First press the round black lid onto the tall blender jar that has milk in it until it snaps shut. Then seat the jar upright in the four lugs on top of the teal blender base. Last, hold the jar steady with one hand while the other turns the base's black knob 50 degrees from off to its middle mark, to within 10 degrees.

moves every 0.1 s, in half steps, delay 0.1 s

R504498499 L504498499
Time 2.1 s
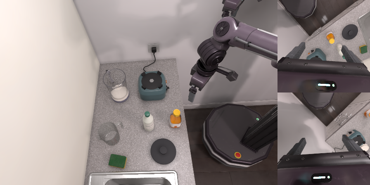C558 R587646426500600500435500424110e666553443 L544664349500600500435500424110e593576294

L502498500
L500500498500502502500
L496504497503508504500
L489506493503512506500
L485508490503516508500
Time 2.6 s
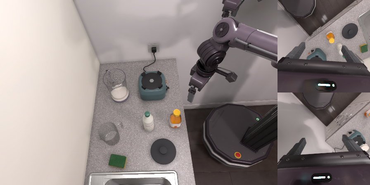C558 R587646426501600500435500424110e666553443 L543664349499600500434500425110e593576294

L480512486503520510500e500514488
R504500501 L476516483504524512500e500520484
L471518482504530514500e502520484
L469522478502534516500e504522483
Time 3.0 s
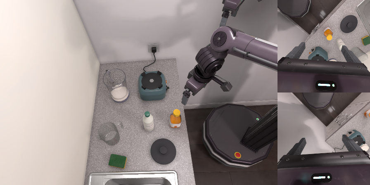C558 R587646426500600500435500424110e666553443 L538668346493600504423497437110e594579291

L467526476500536518500e504524483
L466528472498536518500e503528479
L466530470495540521500e503532479
L466536470493542521500e503534479
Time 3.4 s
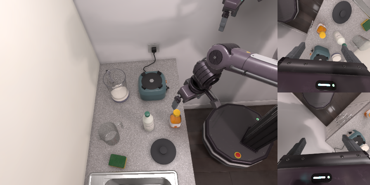C558 R587646426500600500435500424110e666553443 L530674340482598508409487460110e596584286

L468538468491542521500e503534479
L470540468487544522500e503536479
L472544467483544522500e502538482
L476546467479544523500e500540484
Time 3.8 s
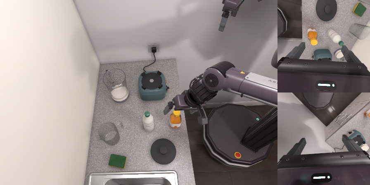C558 R587646426500600500435500424110e666553443 L522683333469595509405470493110e597592281

L480546468475544521500e500538484
L486548470472544518500e500540484
L490550471470542516500e498542486
L492548473470540514500e495538491
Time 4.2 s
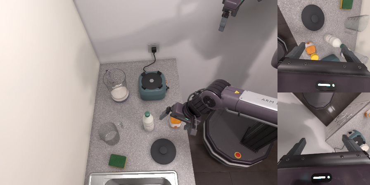C558 R587646426500600500435500424110e666553443 L517694326457590505415458531110e598600278

L497546474467538510500e497536490
L501544478465538509500e495536493
L503542479467536506500e495532495
L506540481468532504500e492530497
